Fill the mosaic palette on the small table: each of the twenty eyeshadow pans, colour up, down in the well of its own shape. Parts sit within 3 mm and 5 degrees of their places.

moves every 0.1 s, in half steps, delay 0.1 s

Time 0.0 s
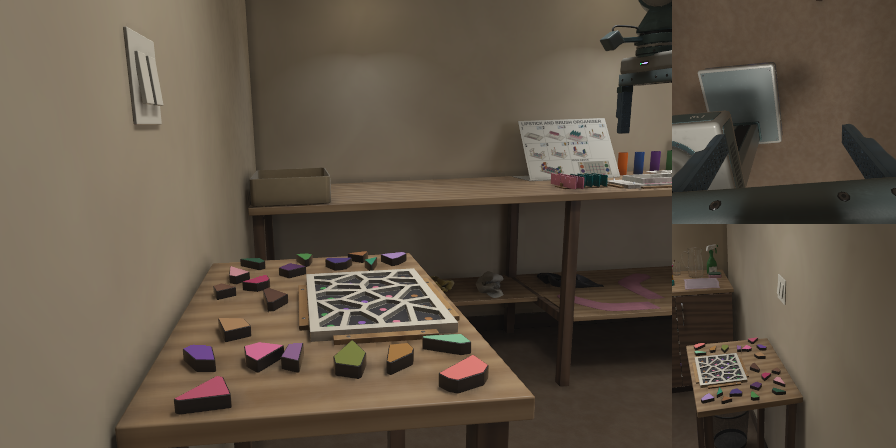C512 R637510473499600500477500597110e701417425

hold
B503500499
B511500495
B523500490
B535500485
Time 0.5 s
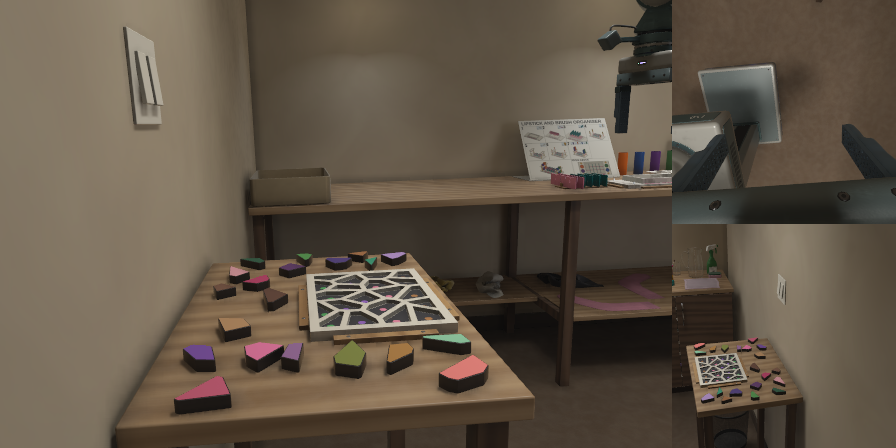C512 R635510473499600500478500597110e699417424

B545499481
B553499476
B559498474
B564498473
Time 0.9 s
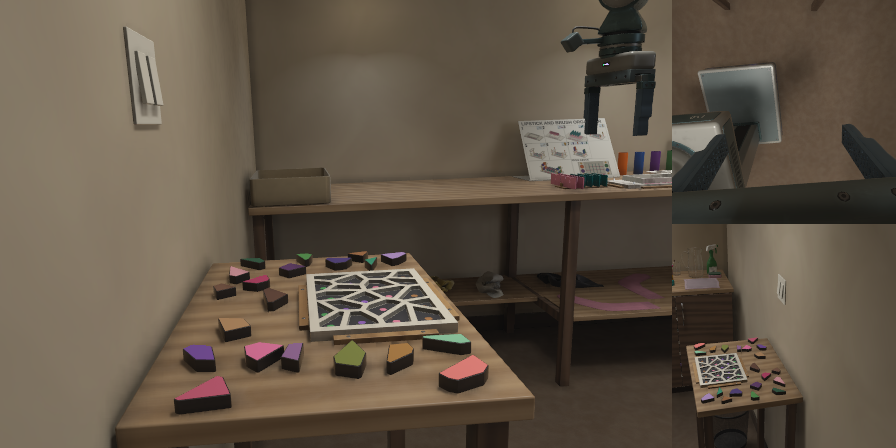C512 R618510473499600500483500599110e682417421

B567498473
B567498473
B565498473
B562498474
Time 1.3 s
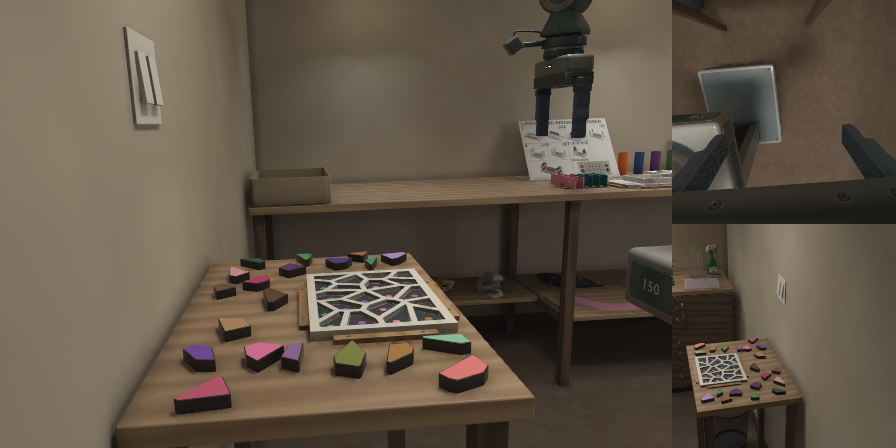C512 R595511475499600500492500600110e655417417

B557499478
B549499481
B539499484
B529500487
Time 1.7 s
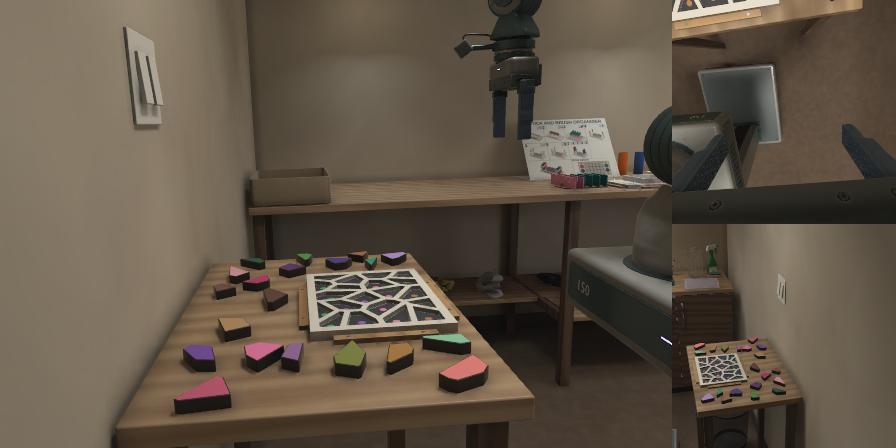C512 R576511477499600500498500600110e630417416

B518500494
hold
hold
R500500500500500500460 B500500500
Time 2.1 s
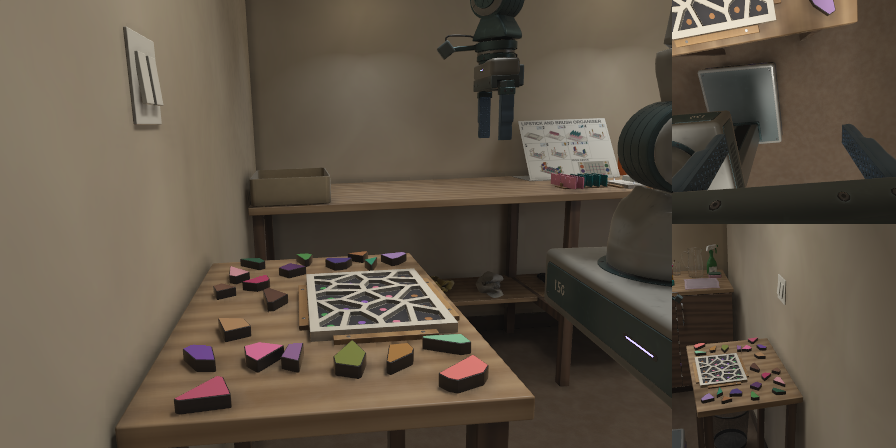C512 R571511478499600500500500600110e622417416

R484500498500496500460
R463500496500492500460
R436500492500486500468
R406504489500478500500
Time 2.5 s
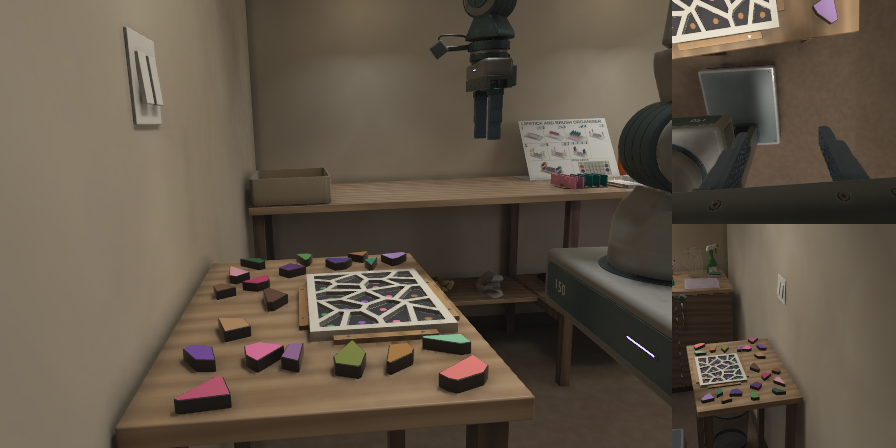C512 R563510477499600500494500600042e616417417

R377516484500474500500
R365532484500470500500
R358554483499468502500
R356572483499468502500
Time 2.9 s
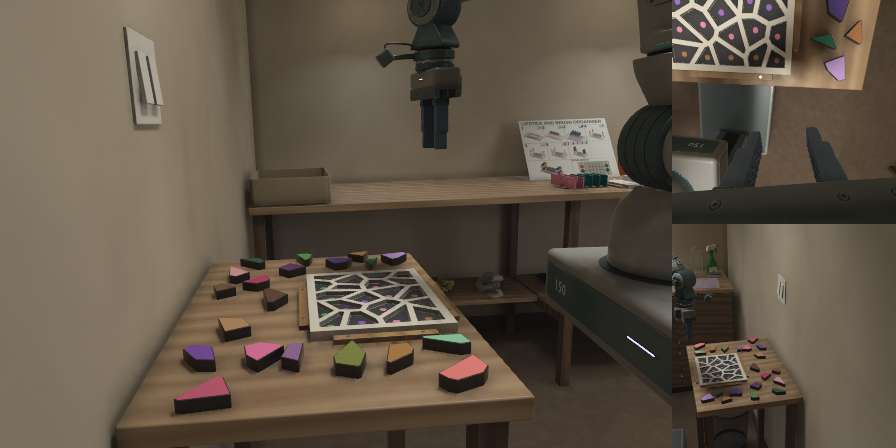C512 R540515475500600500476500597042e597417418

R356582483499468502500
R358586483499468502500
R358586485499468502500
R358586485499468502500
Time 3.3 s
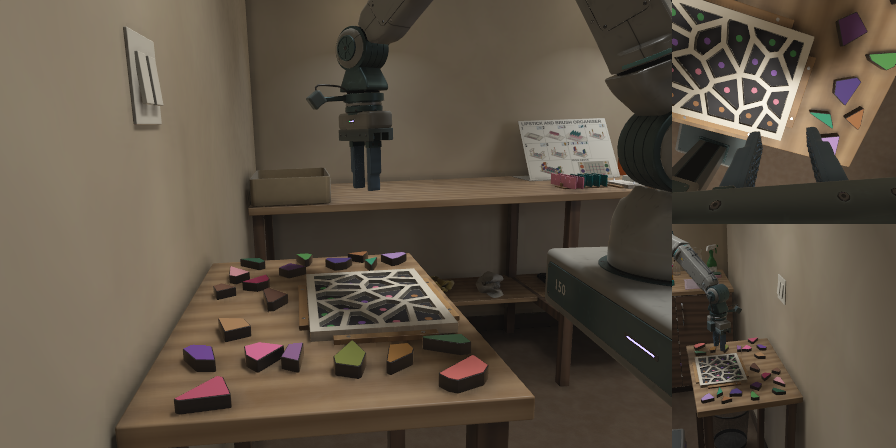C512 R509532472501600499454501589042e566426419

R358586483501468503500e386586511
R360586484501468503500
R371580484499472502500
R391572488499476502500
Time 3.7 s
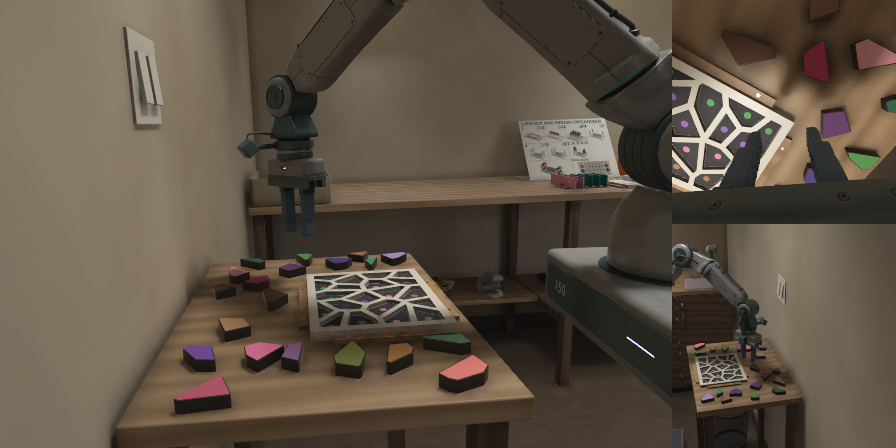C512 R479550468501600500434501576042e541445422

R423552494501482503500
R452532496501490503500
R478512500
R494504500499498502500
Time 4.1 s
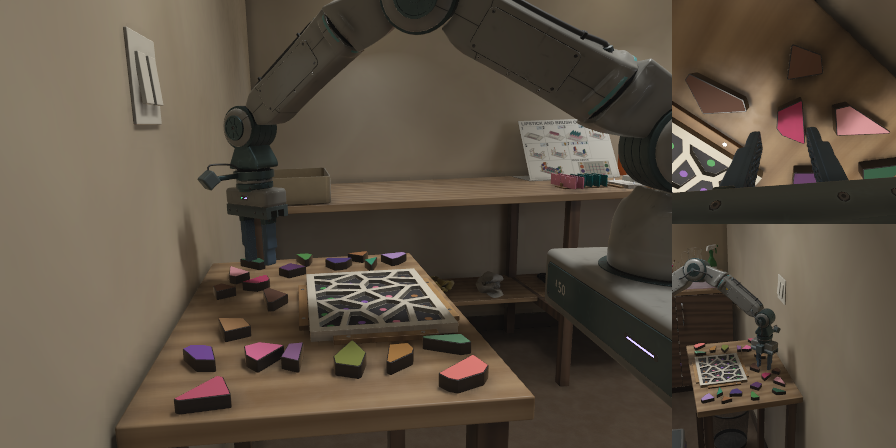C512 R464560467501600500427501568042e529460425

hold
hold
R501498503
hold
R501498503
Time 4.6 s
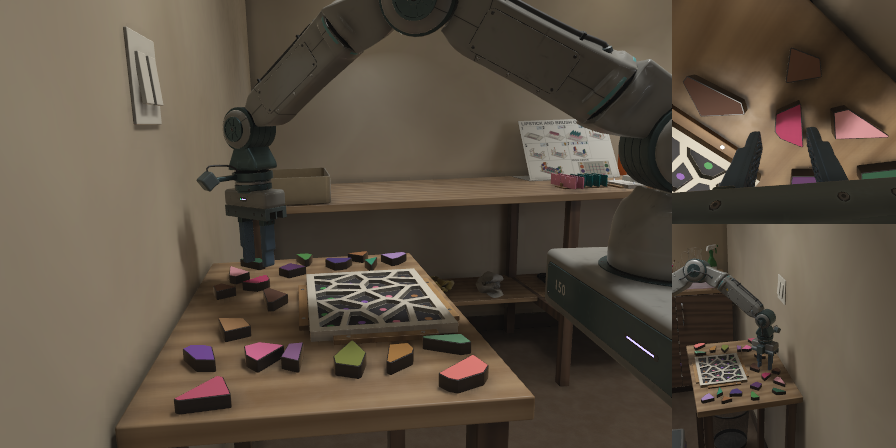C512 R464560467500600499426500567042e529460426

R501498503
hold
hold
hold
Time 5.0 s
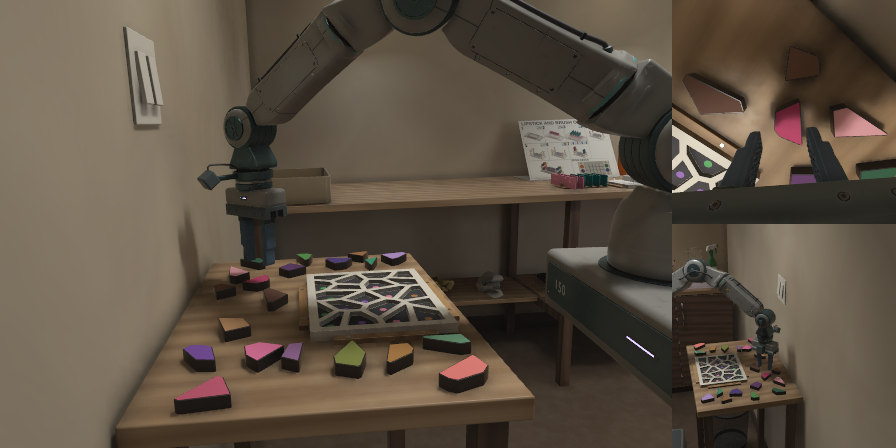C512 R464560467500600500426500567042e529460426

R501508503
R500516504
R500526506
R500528506
R502528505
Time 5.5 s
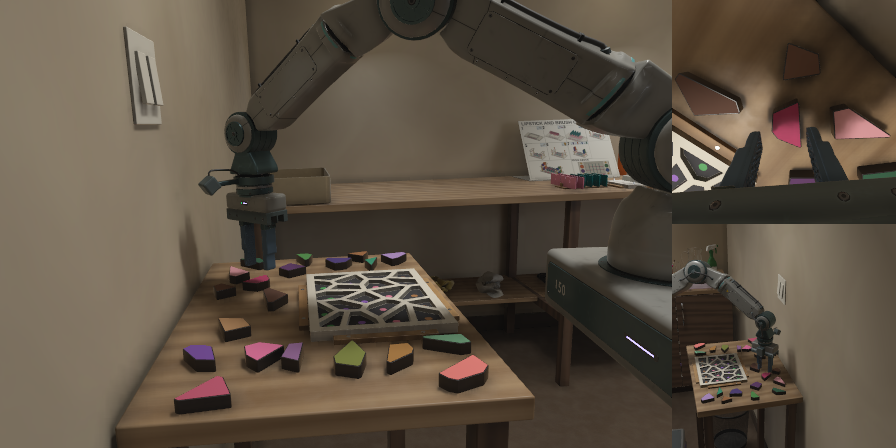C512 R464563468500600500426500567042e528462427

R501526503
R500520500
R501514498
R501506498502502501500
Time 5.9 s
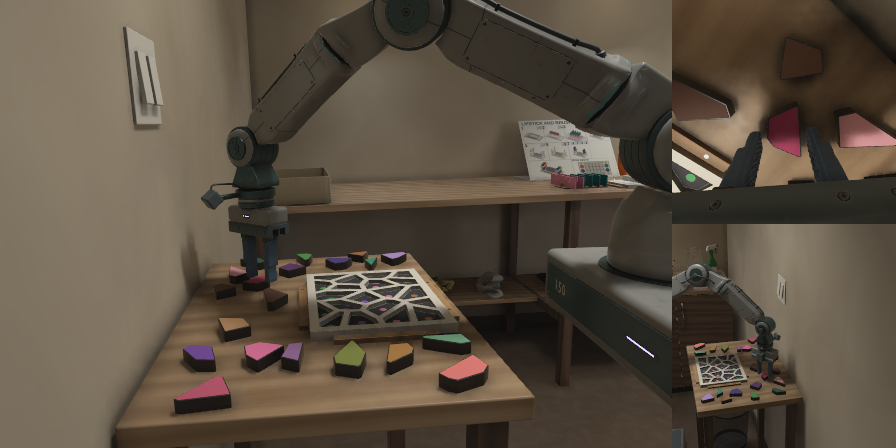C512 R464568469500600500426500567042e527464428

R500502500
R500498500500500500500
hold
hold
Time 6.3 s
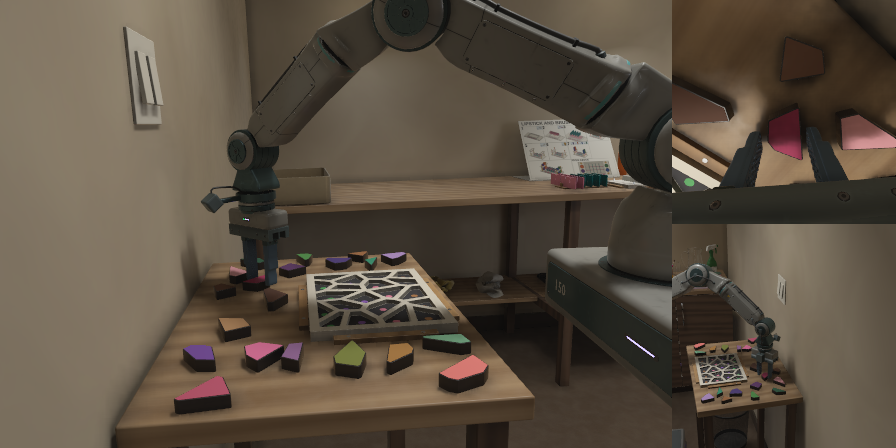C512 R464569469500600500426500568042e527465428

R498500499
hold
R500500500500500500483
hold
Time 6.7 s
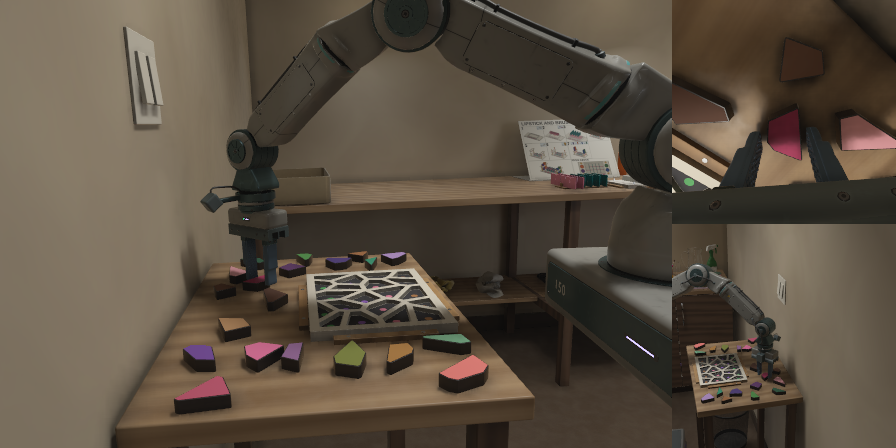C512 R464569469500600500426500568042e527465428

hold
hold
R500496500
R500488500
R502474501
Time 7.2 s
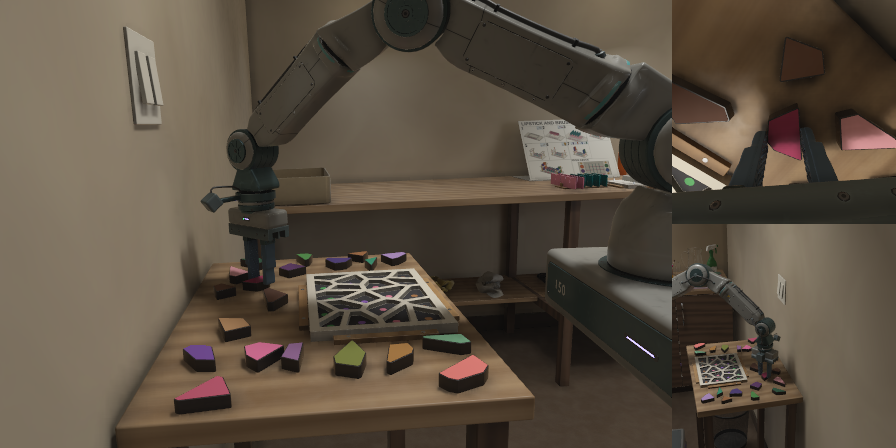C512 R464569469500600500426500568032e527464428

R506460500500502500500
R523454501500510500500e519464484
R547460501500520500500
R579472501500532500500
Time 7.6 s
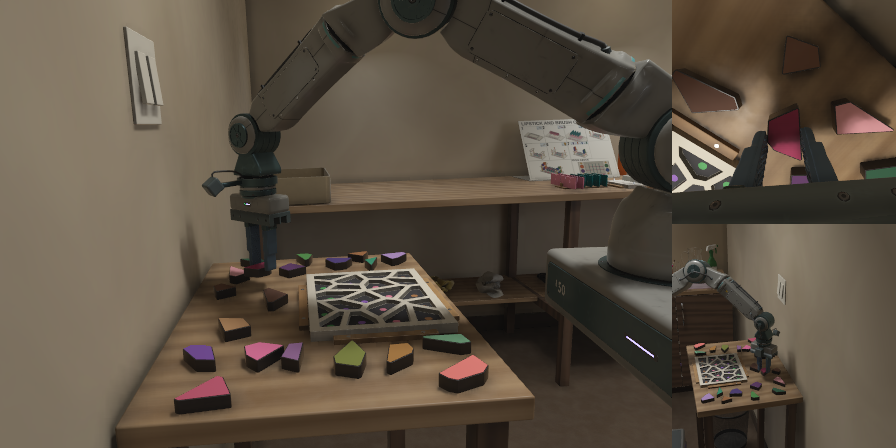C512 R466561469500600500429500570032e529459426

R611486502501544498500
R630496503501552498500
R639500502500556500500e554442482
R634502503498554499500
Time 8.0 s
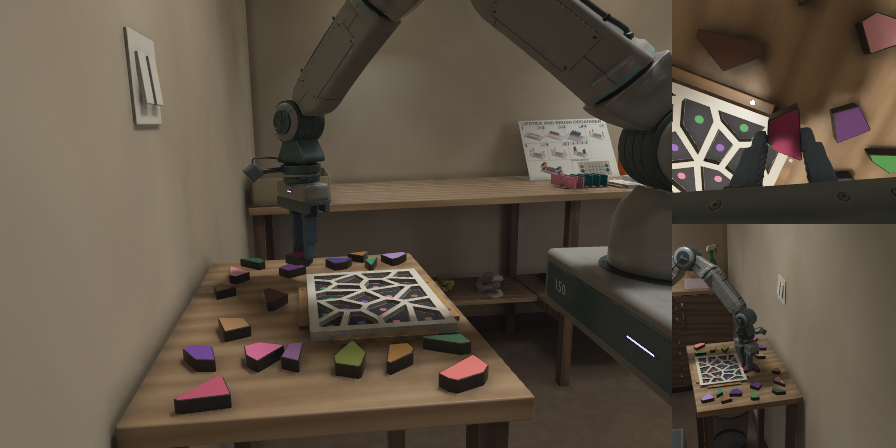C512 R492558469499600500458499591032e543443421

R620504502499548497500
R593512504501538498500
R561522502501526498500
R534522500501514498500
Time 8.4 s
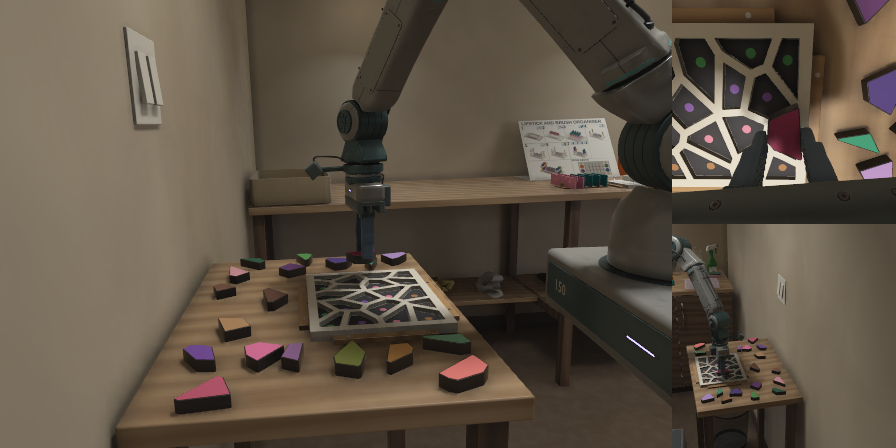C512 R513559469499600500486500599032e549437421

R513520501
R503512499
hold
hold
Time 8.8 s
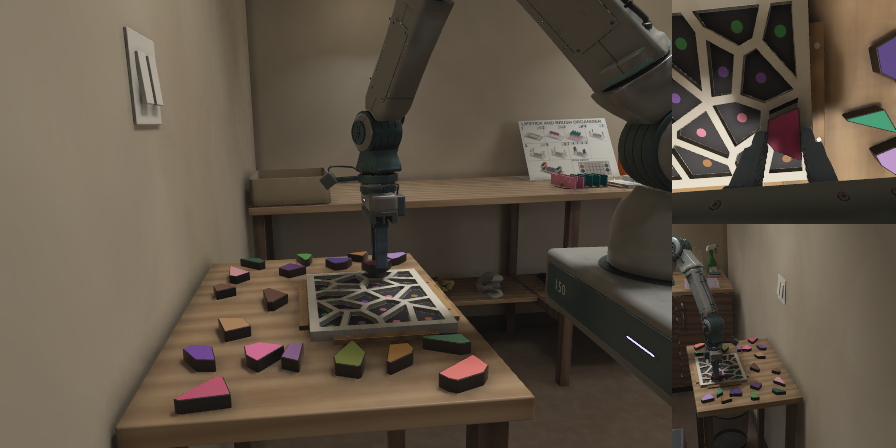C512 R518563469500600500493500600032e549438422

hold
R499500502
hold
R500504500
R500508500
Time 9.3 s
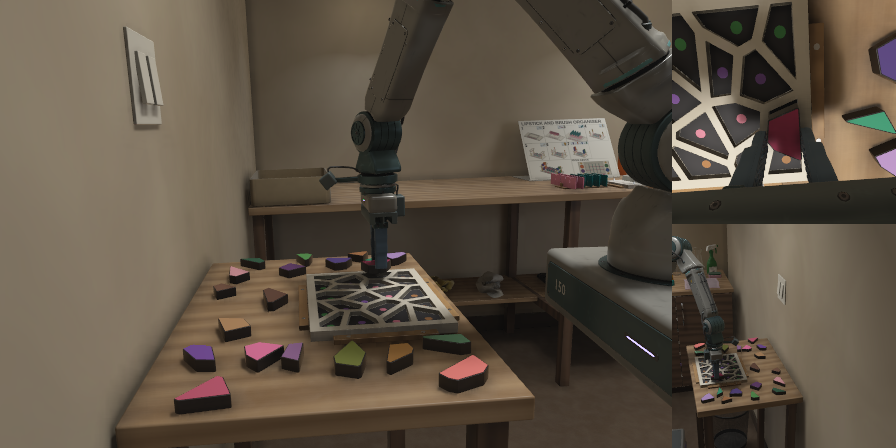C512 R518564469500600500492500600032e549438422

R500512500
R500512500
R500510500
R500508500
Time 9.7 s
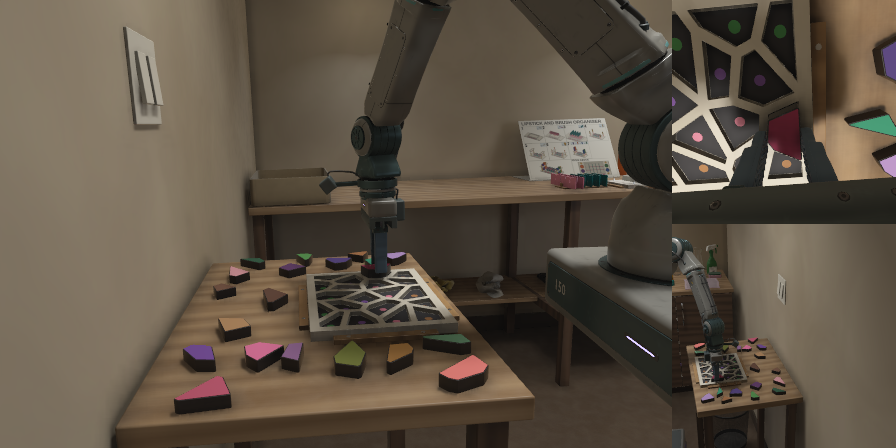C512 R518566469500600500492500600032e547439423

R500508500
R500506500
R500504500
R500500500
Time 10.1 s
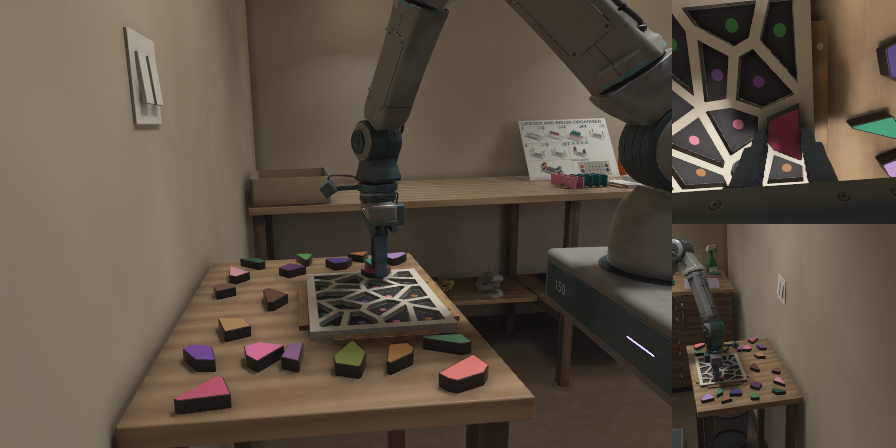C512 R518567469500600500493500600032e547440424

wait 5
R500500500500500500510
R500500500500500500508
hold
hold
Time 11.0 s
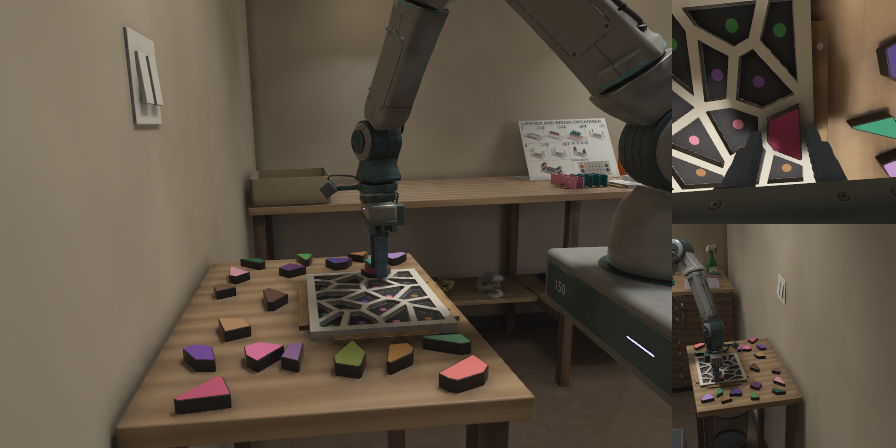C512 R518567469500600500493500600039e547440424

R500496500
R500488500
R498476499500498500500
R490464498
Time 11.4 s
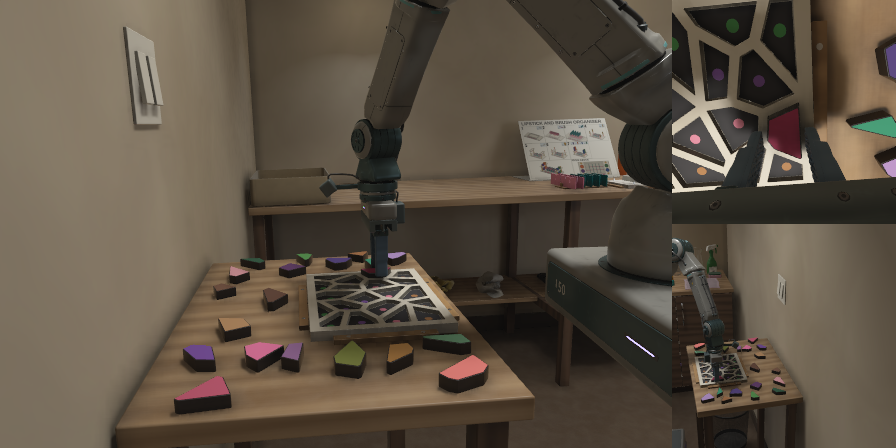C512 R518566469500600500492500600040e547439423

R473462498499494502500
R445470493499486502500
R416482491499480502500
R392494486499476502500
